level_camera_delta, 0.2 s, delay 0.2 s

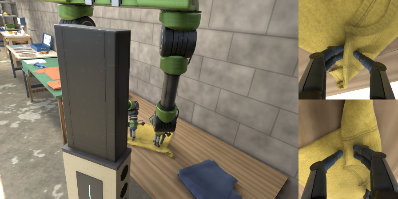R 133 830 1145, 0 100 0, -64 0 -77, 24, tips 0 -21 145, 12 19 147, -12 20 147. L -64 830 1199, 0 100 0, 21 0 -98, 23, tips 0 21 146, 12 -20 146, -12 -20 146. Base. Camera 850, 3 39 92, 100 -7 0

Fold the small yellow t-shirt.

R501503501500500500481t500514495i500489497m500489497 L500502502500500500480t500485494i500510497m500510497 B500500500
